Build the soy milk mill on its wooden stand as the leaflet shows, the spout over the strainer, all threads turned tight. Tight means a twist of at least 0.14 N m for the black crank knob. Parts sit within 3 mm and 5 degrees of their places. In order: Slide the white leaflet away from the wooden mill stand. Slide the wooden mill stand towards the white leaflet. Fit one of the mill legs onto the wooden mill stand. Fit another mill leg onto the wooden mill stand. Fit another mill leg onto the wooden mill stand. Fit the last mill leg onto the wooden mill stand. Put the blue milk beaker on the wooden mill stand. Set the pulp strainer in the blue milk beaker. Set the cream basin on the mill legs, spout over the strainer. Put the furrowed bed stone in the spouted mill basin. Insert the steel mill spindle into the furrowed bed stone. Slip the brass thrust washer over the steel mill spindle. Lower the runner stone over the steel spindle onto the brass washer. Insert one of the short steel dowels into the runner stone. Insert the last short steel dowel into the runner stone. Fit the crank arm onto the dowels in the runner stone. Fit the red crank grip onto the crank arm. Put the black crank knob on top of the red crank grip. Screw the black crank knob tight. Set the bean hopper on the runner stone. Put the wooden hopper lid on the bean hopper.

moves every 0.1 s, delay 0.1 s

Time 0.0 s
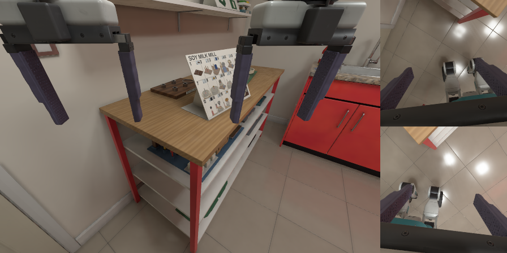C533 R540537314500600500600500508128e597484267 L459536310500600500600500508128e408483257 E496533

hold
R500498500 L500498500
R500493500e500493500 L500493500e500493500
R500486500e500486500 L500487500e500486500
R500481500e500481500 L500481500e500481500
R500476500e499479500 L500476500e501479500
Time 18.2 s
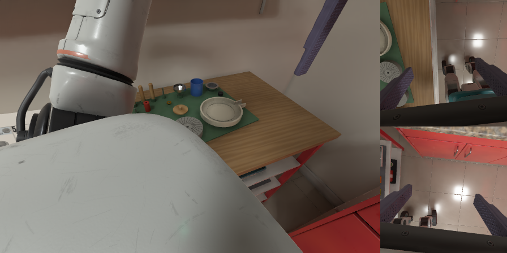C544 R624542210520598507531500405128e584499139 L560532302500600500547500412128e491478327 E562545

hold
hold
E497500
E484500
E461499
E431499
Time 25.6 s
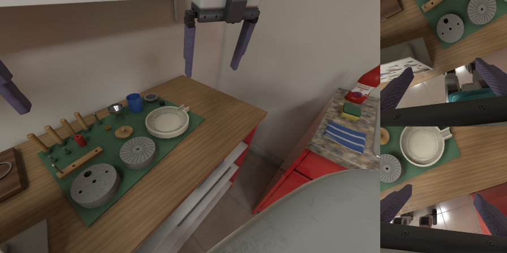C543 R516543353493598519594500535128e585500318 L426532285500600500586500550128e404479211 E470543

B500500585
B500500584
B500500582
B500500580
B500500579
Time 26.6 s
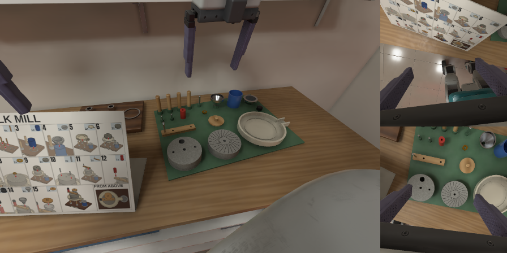C543 R516543353493598519594500535128e585500317 L426532285500600500586500550128e404479211 E470543

B500500565
B500500562
B500500558
B500500555
B500500552
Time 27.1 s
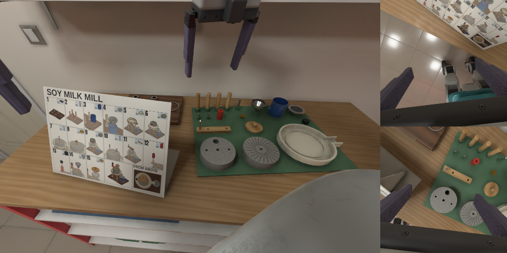C543 R516543353493598519594500535128e586500317 L426532285500600500586500550128e404479212 E470543

B500500548
L501500501 B500500545
R501500500 B500500541
B500500537
B500500533
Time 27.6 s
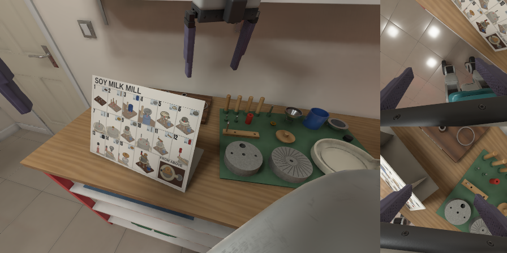C543 R516543353493598519594500535128e588500315 L427532285500600500586500550128e404479214 E470543

B500500529
B500500525
B500500521
R501500500 B500500516
B500500512
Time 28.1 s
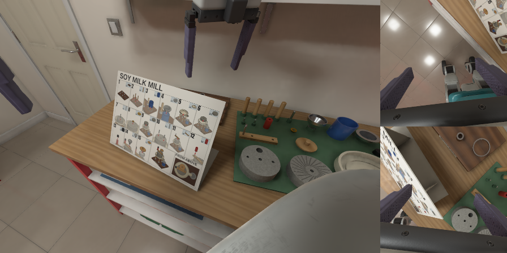C543 R516543353493598519594500535128e588500316 L427532285500600500586500550128e404479214 E470543

B500500508
hold
hold
hold
R495503502500497505490
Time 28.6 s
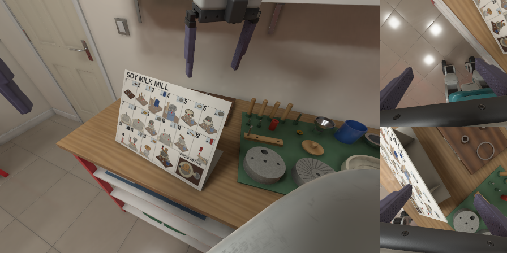C543 R516543353493598519594500535128e588500315 L427532285500600500586500550128e404479214 E470543

R489506504501493510472
R485509505501490514500
R482510506501488517466
R480510506501487519500
R480510506502487519483
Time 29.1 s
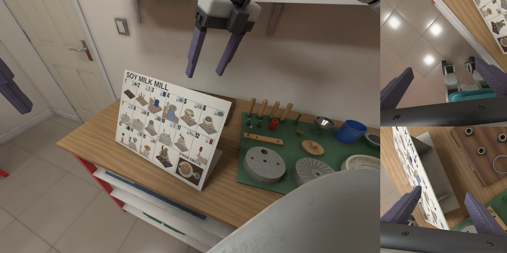C543 R509547355467593517584520550082e597510315 L427532285500600500586500550128e404479215 E470543

R480510505502486519500
R480509505501486519484
R481508505501487518500
R484508504501488517492
R487506503501491514500
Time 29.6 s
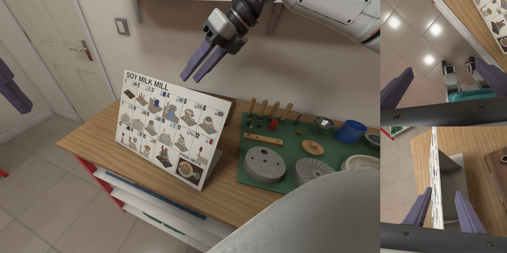C543 R499551357437577508560542568048e603520315 L427532285500600500586500550128e404479214 E470543

R491504503501494510500
R495502502501497506500
hold
hold
hold
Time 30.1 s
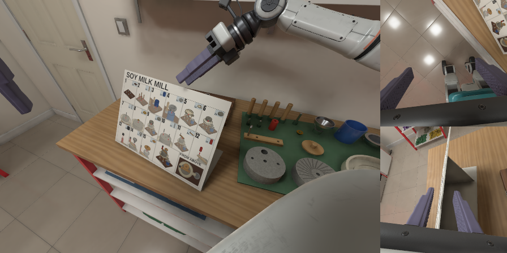C543 R495553359425566502546550574040e605525314 L427532285500600500586500550128e404479215 E470543

hold
R493507499500500500497
R486514498500500500493
R482517498e490496507
R482517499500500500493
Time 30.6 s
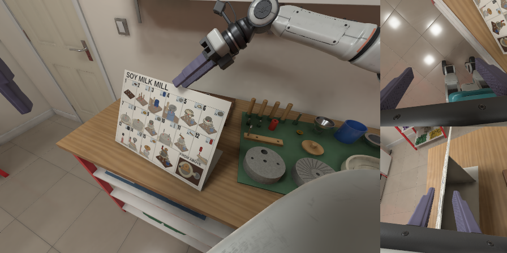C543 R490558358425566501546550574033e602525316 L427532285500600500586500550128e404479214 E470543

R483515499500500500500
R486514499
R492509500
hold
R500500500
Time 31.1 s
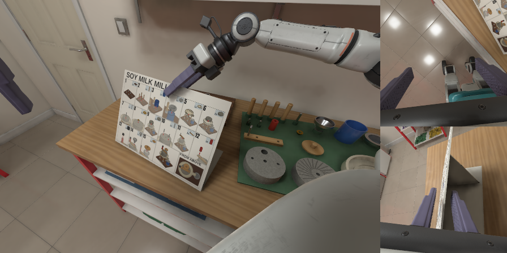C543 R484564358425566501546550574030e599525319 L427532285500600500586500550128e405479214 E470543

R500500500500500500470
hold
hold
hold
hold
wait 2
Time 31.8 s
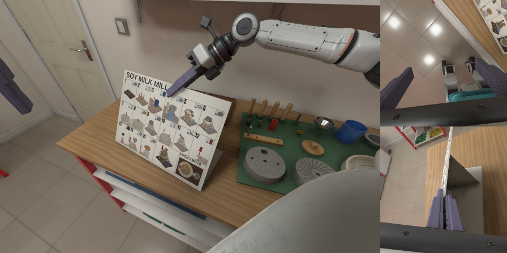C543 R484564358425566501546550574003e599525319 L427532285500600500586500550128e404479215 E470543

hold
R500499500
R500498500
R500496500
R499496500
R498497498500499500500
R498497497500498501500
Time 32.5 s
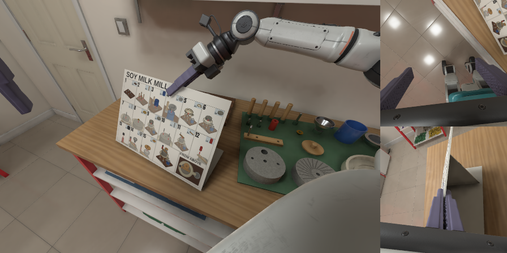C543 R483563357426567501546549574003e598524319 L427532285500600500586500550128e404479214 E470543

R497498496500498501500
R497499495499498501500
R497498495499498501500
R497498496500498501500
R496499495
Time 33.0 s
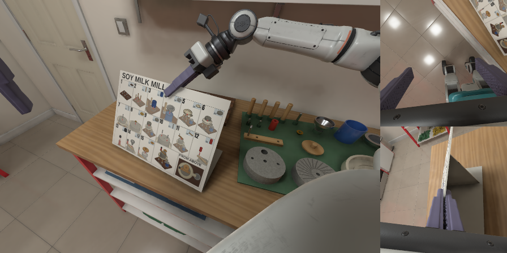C543 R482563355425566498542550576003e598524319 L427532285500600500586500550128e404479214 E470543

R496499495500498500500
R497499495499498500500
R497499495499498501500
R496499495500498501500
R497499496500498501500
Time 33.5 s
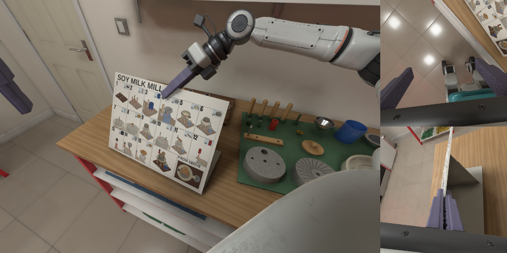C543 R480563352425566495539550577003e596524320 L427532285500600500586500550128e404479214 E470543

R497499495500498500500
R497499495499498500500
R496499496499498501500
R497500496500498501500
R498500496
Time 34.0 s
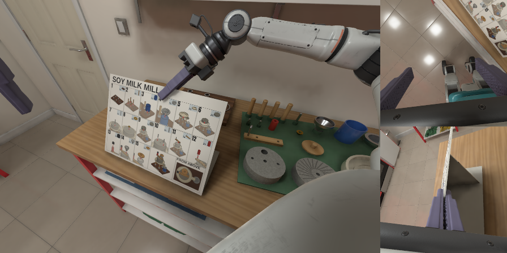C543 R478563350425566492536550579003e595524321 L427532285500600500586500550128e404479214 E470543

R498500497500499500500
R499501499
R500502500
R500502500
hold
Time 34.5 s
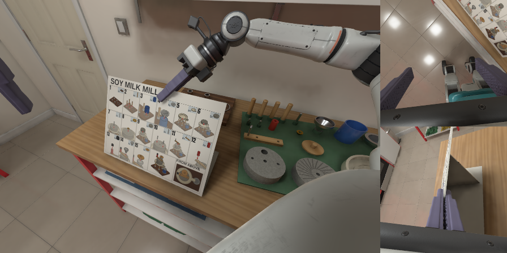C543 R478564350426567492536550579003e595524321 L427532285500600500586500550128e404479214 E470543

hold
hold
R500500500500500500527
hold
hold
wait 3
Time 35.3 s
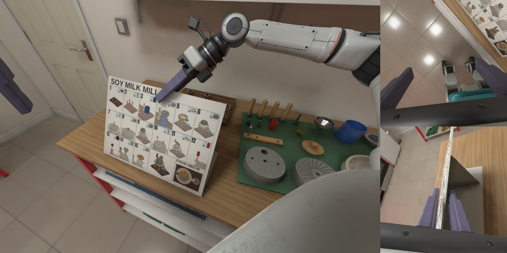C543 R477564350425566492536550579029e595525321 L427532285500600500586500550128e404479215 E470543

hold
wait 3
R509492501
R519484502
R526482504500500499500e513497491
R528488508502499498506e512496491
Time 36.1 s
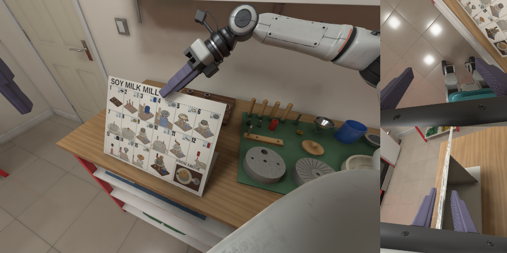C543 R483559350426566492536550579030e597525320 L427532285500600500586500550128e404479215 E470543

R532501518506499495500
R536514526509500492511
R538522531510500490500
R537527533511500490504
R532530536511500490500
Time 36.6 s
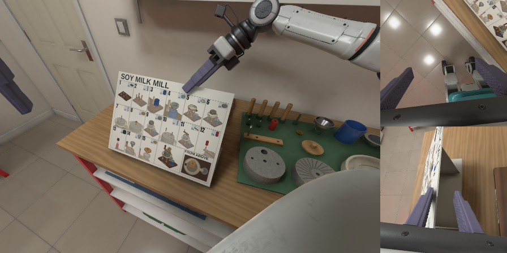C543 R503564364435576503540531586046e604526315 L427532285500600500586500550128e404479215 E470543

R526533538510500491500
R520538538507500491500e492500506
R516546540505500492500
R512556541505501491497
R510567544507502488495
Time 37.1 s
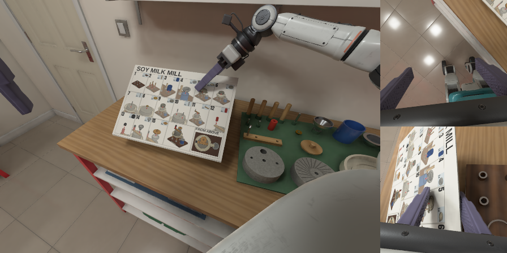C542 R510569382437577510540520589060e601526319 L427532285500600501586500550128e404479216 E470543

R507575544507503485500
R497501497499500499500e504497497
Re515496490
hold
R500505500505502495500
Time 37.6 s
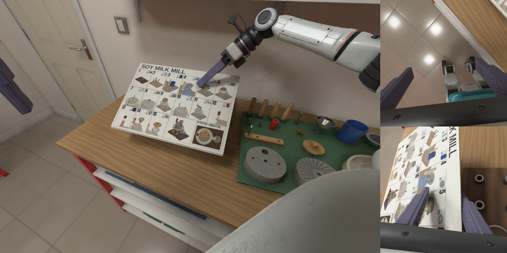C543 R511569385433574506537525590058e599527320 L427532285500600500586500550128e404479215 E470543

L500501502
R502507506
R502506504
R501504503
R501504503
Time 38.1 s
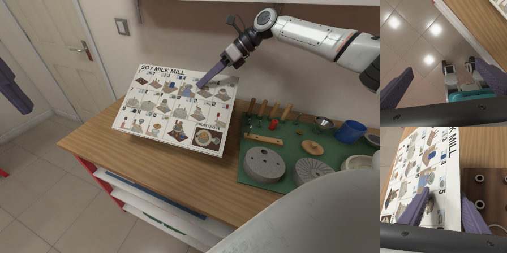C543 R511569385434574507537525590058e599527319 L427533285500600500586500550128e404479215 E470543

R501503503
hold
R500502502
R500502502502501497510
R499503500
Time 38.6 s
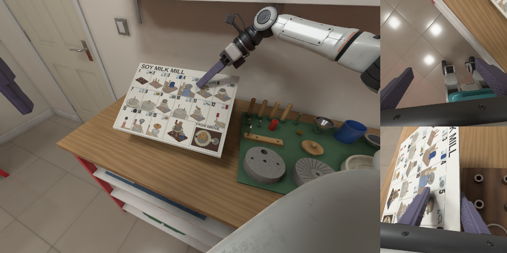C543 R511569385434575508538523590055e599527319 L427533285500600500586500550128e404479215 E470543

R498504498501501498500
R495503494499500499500
R493501490497499501500
R492501487497499502490
R492501486496499502500
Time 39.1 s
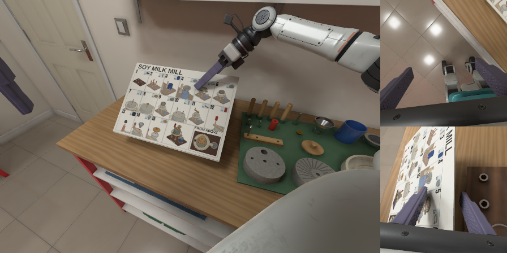C543 R509569381434575505537526589067e599527319 L427533285500600500586500550128e404479215 E470543

R492501485495499502500
R492501485495499502500
R492501485495499502500
R492500485495498502500
R492501485495498502500e500499500
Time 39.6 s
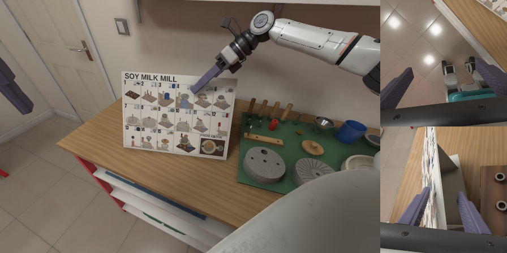C543 R505570372431573497534536587057e600528318 L427533285500600500586500550128e404479215 E470543

R493502485495498502500e500499500
R494502486495499502500e501500499
R494502487496499502500
R495501489496498501500
R496501490496499501500
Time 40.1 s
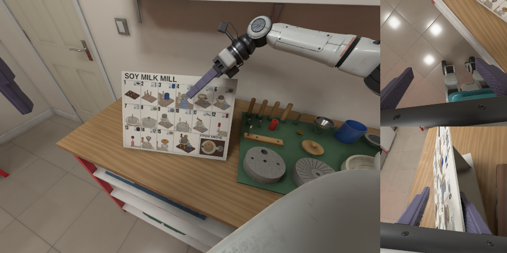C543 R502570365429570489530544584057e601528318 L427533285500600500586500550128e404479215 E470543

R496501492497499501500
R496501494498499501495
R491498494
R484494493500500500490
R478490494
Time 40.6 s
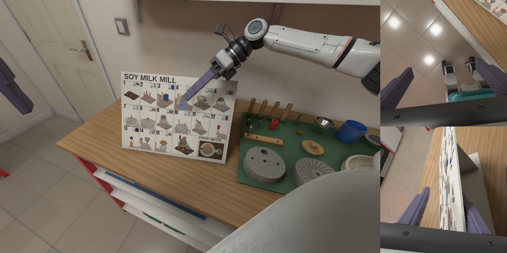C543 R498570361429569486529547583057e600529318 L427533285500600500586500550128e404479215 E470543

R475489496500500500484
R477493501
R481496506
R487498506
R492499503
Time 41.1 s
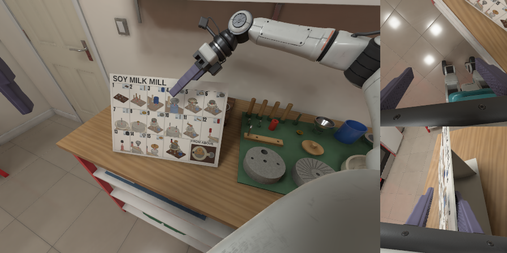C543 R486566362429569485529548583041e592526323 L427533285500600500586500550128e404479215 E470543

hold
R499500501
hold
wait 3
R501500500
hold
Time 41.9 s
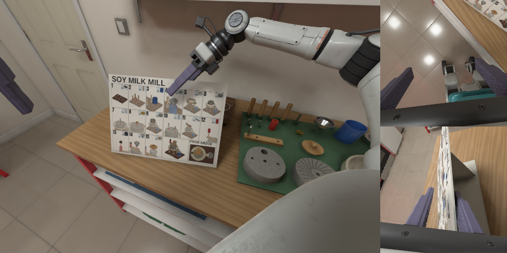C543 R485566362429569486529547583041e591526324 L427533285500600500586500550128e404479215 E470543

R501500500
hold
hold
R499498504500496500493e491496504
R497497508500491500489e480495509
R496497508500489500500
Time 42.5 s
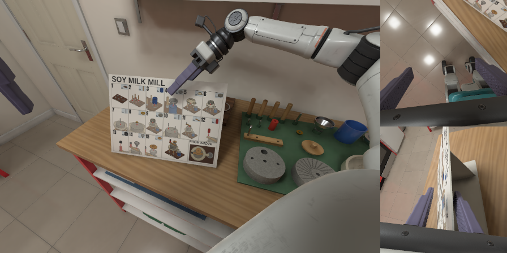C543 R485565364430569481523547585032e587525325 L427533285500600500586500550128e404479215 E470543

R496498506500491499500
R498497504500495500500
R499499501
hold
R500500500500500500470
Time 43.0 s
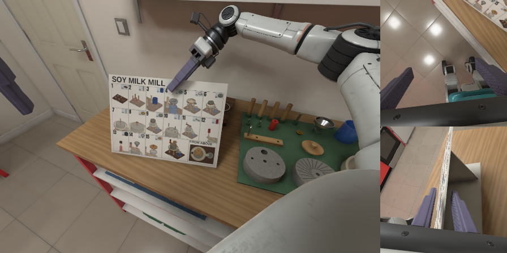C543 R484565366432569475516547587030e581525328 L427533285500600500586500550128e404479215 E470543

hold
hold
hold
hold
hold
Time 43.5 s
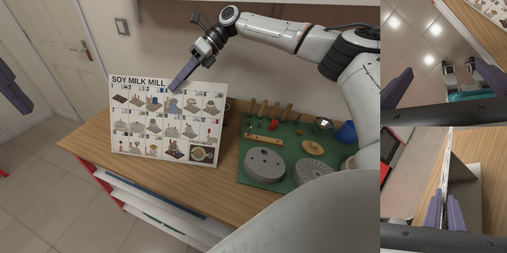C543 R484564365432568474515548586003e581525328 L427533285500600500586500550128e404479215 E470543

hold
R500501501501501499500
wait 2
R500500501
R500499501
R500497499
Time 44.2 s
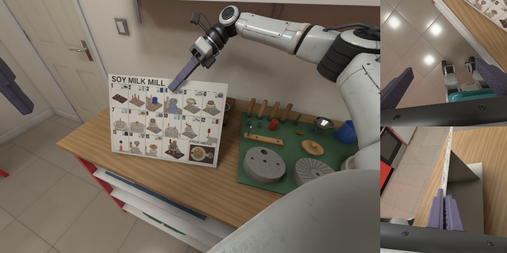C543 R484564365431568474515549586003e581525328 L427533285500600500586500550128e404479215 E470543

R499497497501502499500
R498498493501504499500
R498499491500505500500
R499499488500505500500
R498499486500505500500
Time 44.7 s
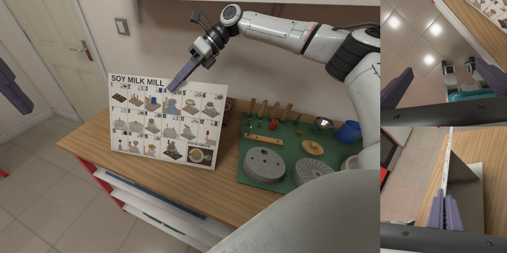C543 R483564362430568479521547585003e587525325 L427533285500600500586500550128e404479215 E470543

R497499485500505500500
R497500484499506500500
R497500484499506500500
R497500484499505500500
R497500486499505500500
